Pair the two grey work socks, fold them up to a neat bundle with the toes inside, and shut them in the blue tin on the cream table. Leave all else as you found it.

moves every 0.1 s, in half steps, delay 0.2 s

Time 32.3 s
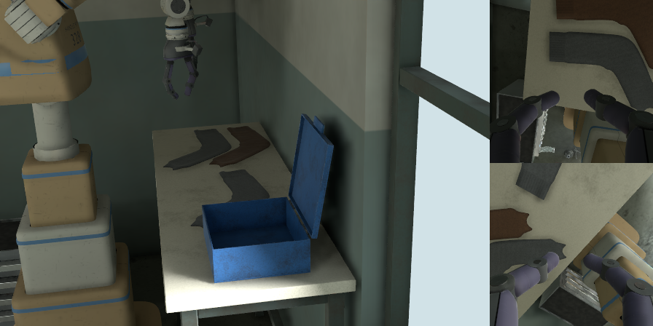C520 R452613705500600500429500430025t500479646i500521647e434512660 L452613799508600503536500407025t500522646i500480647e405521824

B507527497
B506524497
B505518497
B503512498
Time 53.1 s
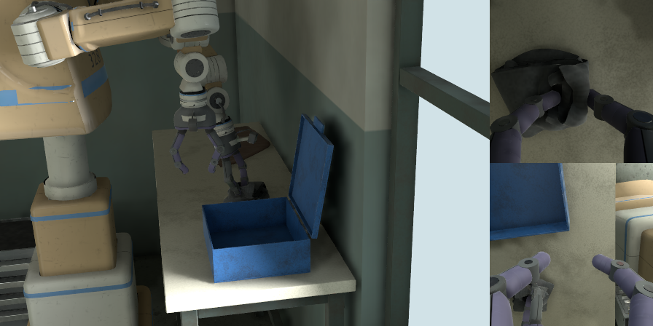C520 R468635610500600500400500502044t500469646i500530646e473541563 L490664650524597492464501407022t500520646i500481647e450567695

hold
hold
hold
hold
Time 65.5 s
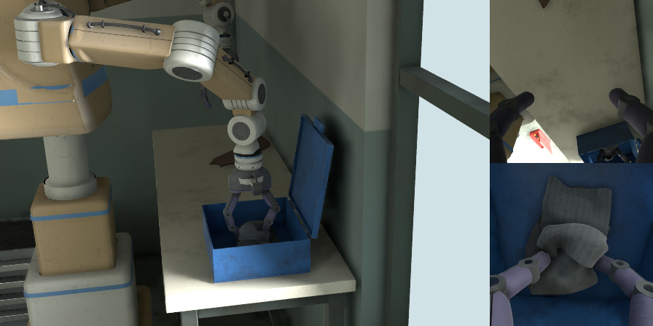C520 R497664589500600500401500484044t500469646i500530647e472558555 L481622699503599483598494481080t500548646i500452647e441538746

hold
hold
hold
R497470501
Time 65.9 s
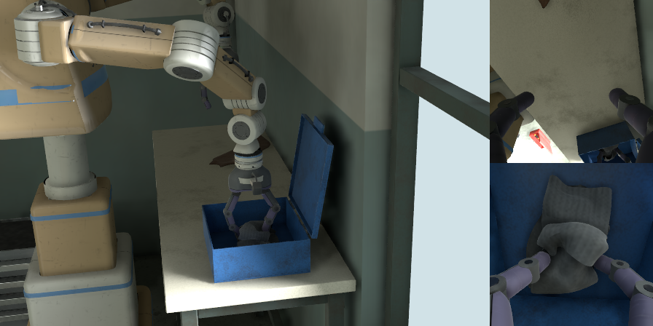C520 R497664589500600500401500484044t500469646i500530647e472558555 L481622699503599483598494481080t500548646i500452647e441538746

R498438499500498500500
R499414497496490495500
R499404497492478490500t500494500i500506500
R502390497487460484500t500482500i500518500
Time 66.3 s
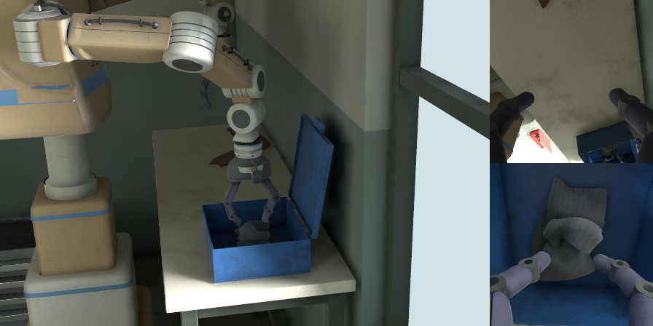C520 R497654588502600499402502481044t500469646i500530647e471551552 L481622699503599483598494481080t500548646i500452647e441538746

R505386493483446479500t500481500i500519500
R508384491480438476500e482412502
R514384490478436475500e476414500
R528390490478436475500e472424495
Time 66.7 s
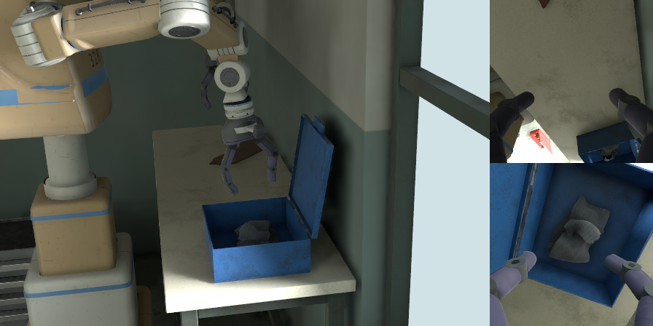C520 R499630587519598492416512447080t500451646i500548647e468533550 L481622699503599483598494481080t500548646i500452647e441538746

R542396495481438475500
R559406499481438475500
R572418501479438474500
R580430504479438474500
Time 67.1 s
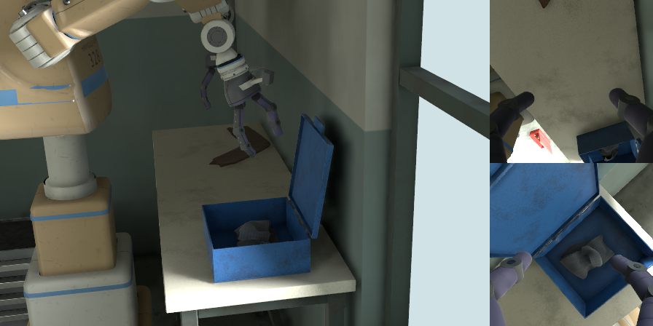C520 R509608586541591493453514413084t500449646i500550647e462519547 L481622699503599483598494481080t500548646i500452647e441538746

R580440507482438473500
R573450507482438473500e493518464
R560458505482440473500
R533476501488462482500
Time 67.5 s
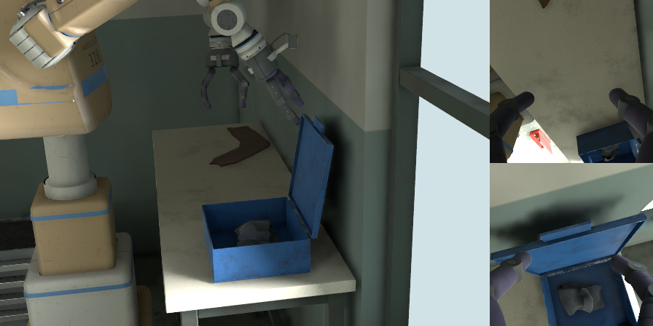C520 R526595588558581504498506400084t500449646i500550647e459518542 L481622699503599483598494481080t500548646i500452647e441538746

hold
hold
R496498502
hold
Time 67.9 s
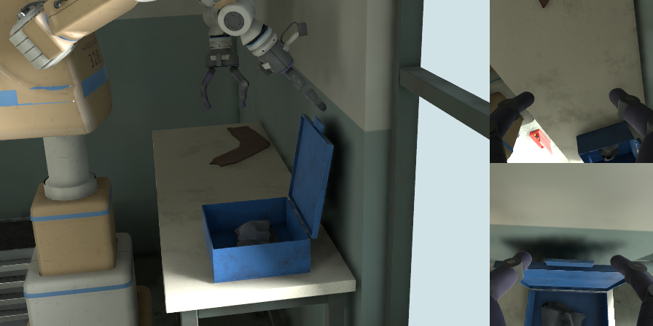C520 R531592588563577510515500401084t500449646i500550647e458520538 L481622699503599483598494481080t500548646i500452647e441538746

hold
R500524500
R503550502
R505552503
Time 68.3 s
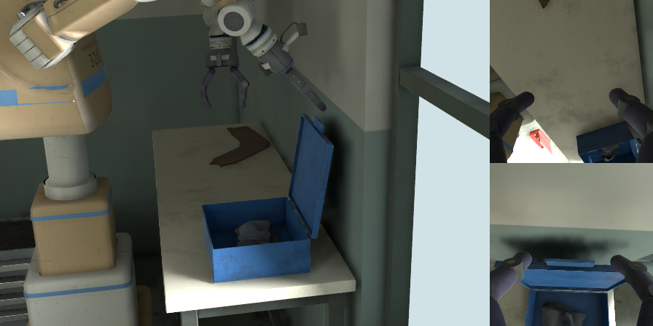C520 R531594588563577510515500401084t500449646i500550647e459521538 L481622699503599483598494481080t500548646i500452647e441538746

R503540502
R499520502
R497504501
R496498499
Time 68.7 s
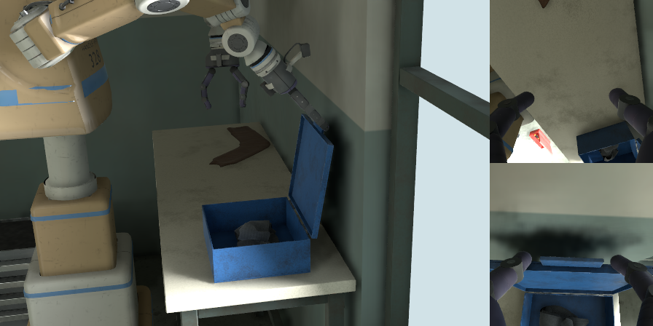C520 R533603589563577510515500401084t500449646i500550647e462526539 L481622699503599483598494481080t500548646i500452647e441538746

Rt500507500i500495500
hold
Ri500495500
Rt500501500i500495500
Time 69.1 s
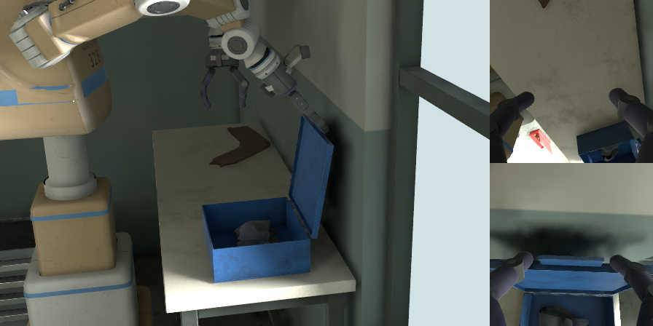C520 R533603588563577510515500401076t500454646i500547647e462526539 L481622699503599483598494481080t500548646i500452647e441538746

Ri500495500
Rt500501500i500495500
Rt500504500i500495500
Rt500505500i500501500
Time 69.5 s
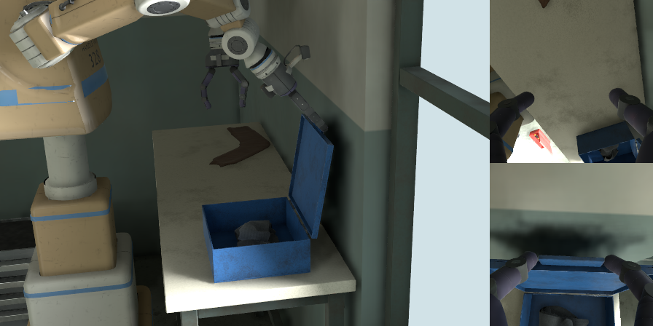C520 R533603588563577510515500401069t500456646i500542647e462526539 L481622699503599483598494481080t500548646i500452647e441538746

Rt500501500i500501500
Rt500504499i500492499
Rt500509499i500482498
Rt500514498i500477496
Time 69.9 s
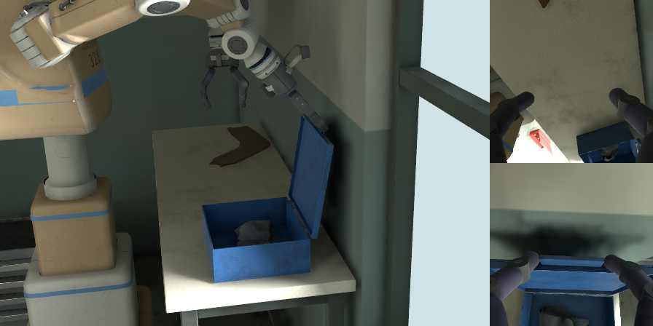C520 R533603588563577510515500401066t500458646i500541646e462526539 L481622699503599483598494481080t500548646i500452647e441538746

hold
Rt500515498i500478496
hold
hold
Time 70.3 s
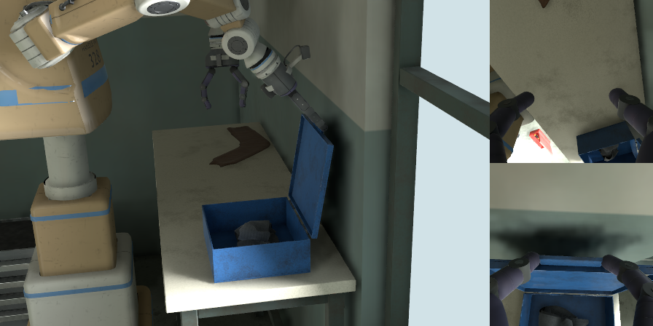C520 R533603588563577510515500401064t500459646i500540646e462526539 L481622699503599483598494481080t500548646i500452647e441538746

hold
R483494500499502502500
R467490499498502506500
R445488496499500512500
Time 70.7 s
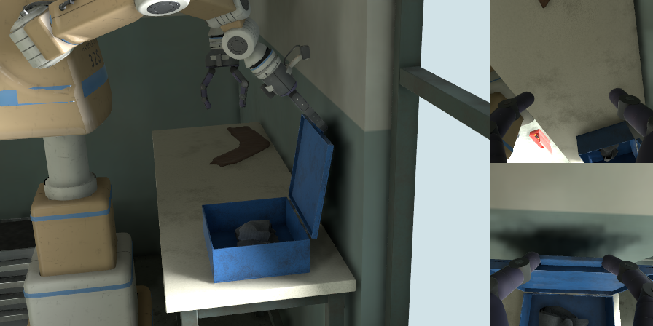C520 R532603588563577509515500401064t500459646i500540646e461526539 L481622699503599483598494481080t500548646i500452647e441538746

R430490493499500516500
R415496490496500519500
R406502488495500521500e484478491
R403514489497500522500e487484491
